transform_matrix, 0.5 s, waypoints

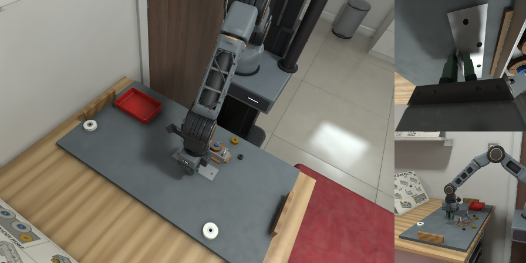R 566 85 35, 1 0 -100, -100 0 -1, 16. Camera 948 244 726, -57 -25 -78, -52 84 12
matrix: 0.001 -1.000 0.006 0.566 -1.000 -0.001 0.002 0.085 -0.002 -0.006 -1.000 0.035; gripper: 0.016

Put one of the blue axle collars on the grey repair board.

matrix: 0.001 -1.000 0.007 0.565 -1.000 -0.001 0.002 0.085 -0.002 -0.007 -1.000 0.056; gripper: 0.030
